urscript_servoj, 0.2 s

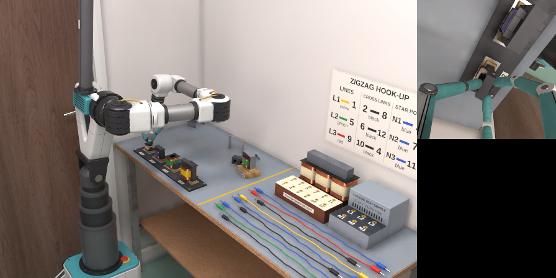R joints 94 17 -89 110 -84 79 92, 338 125 871, -15 20 -97, -99 -2 15, 21, tips 0 -14 201, 16 9 200, -15 10 199. Torso joints 269. Base. Camera -622 -1761 1837, 51 75 -42, 82 -57 0
servoj([1.6345, 0.2990, -1.5576, 1.9241, -1.4740, 1.3777, 1.6122])
rq_move(225)
set_thumb([0.000, -0.014, 0.201])
set_index([0.016, 0.009, 0.200])
set_middle([-0.015, 0.010, 0.199])
set_torso([0.269])
set_base([0.000, 0.000, 0.0000])

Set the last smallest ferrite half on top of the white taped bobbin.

servoj([1.6697, 0.2484, -1.5770, 1.9189, -1.4973, 1.4095, 1.6625])
rq_move(246)
set_thumb([0.000, -0.005, 0.198])
set_index([0.015, 0.003, 0.198])
set_middle([-0.014, 0.003, 0.198])
